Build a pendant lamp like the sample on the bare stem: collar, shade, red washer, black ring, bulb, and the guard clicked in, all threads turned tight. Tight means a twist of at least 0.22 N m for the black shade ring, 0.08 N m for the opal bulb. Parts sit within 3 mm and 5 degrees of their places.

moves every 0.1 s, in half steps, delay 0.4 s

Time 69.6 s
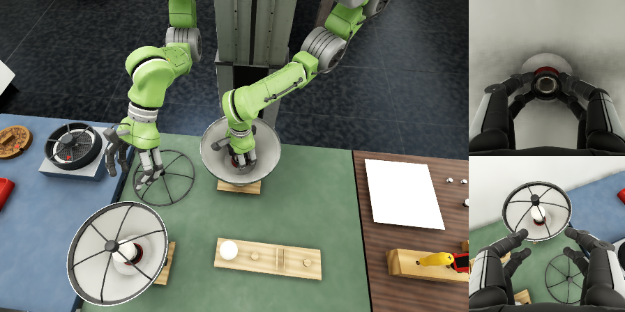C561 R436638313468575441412500548057t518463646i518536647m482536647r482464647e460627418 L502681350499600499451500587037t519526646i518473646m482472647r482526646e560622402

L502500501502418501500t499503501i500497501m500497500r500503501
L502500501500404500500r500501500
L500500500500396500500
L499500502500396500500i500501500m500501500
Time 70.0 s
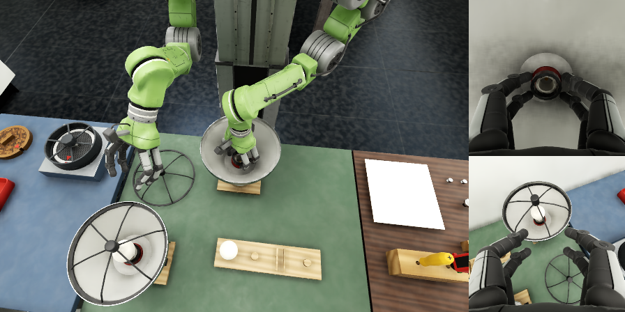C561 R436638313468574441412500548057t518463646i518536647m482536647r482464647e460627418 L502681351499600499426500567050t519533646i518466646m482466646r482533646e560624402

L501500503500396500500
L499498502500396500500
L500498500500396500500
L500498500500394500500
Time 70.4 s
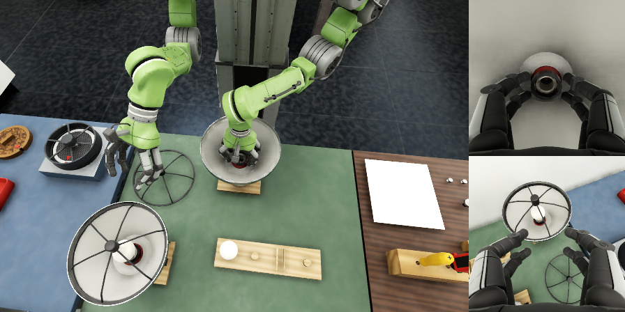C561 R436638313468574441412500548057t518463646i518536647m482536647r482464647e460627418 L502681351500600499400500500052t518534647i518466647m482465647r482534646e559628402

L502500501502394501500
L501500503502396501500
L501500503500396500500
L499500502500396500500
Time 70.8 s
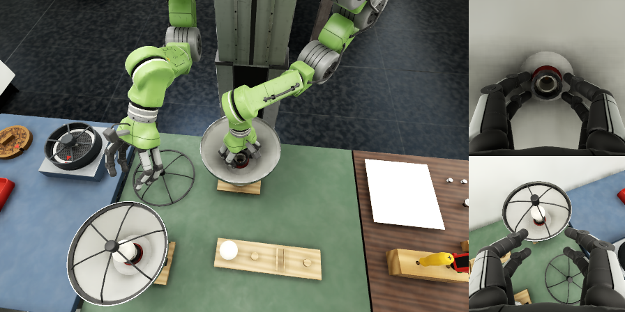C561 R436638313468574441412500548057t518463646i518536647m482536647r482464647e460627418 L502681350500600499428499431052t518534647i518466647m482466646r482534646e559632401

L499500502500396500500
L500498500500396500500
L500498500500396500500
L502500501500394500500
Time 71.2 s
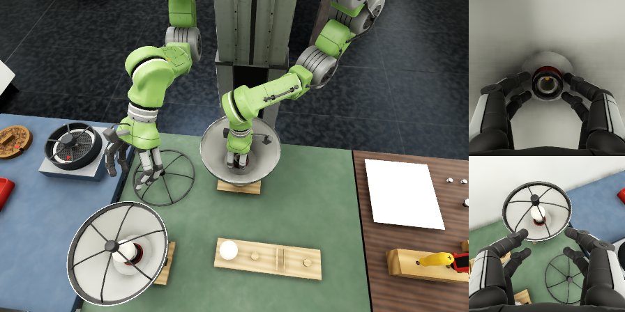C561 R436638313468574441412500548057t518463646i518536647m482536647r482464647e460627418 L502681351500600500496500400052t518534647i518466647m482466646r482534646e558636401

L501500503500394500500
L501500503500396500500
L499500502499396502500e499508497
L500500500499396502500
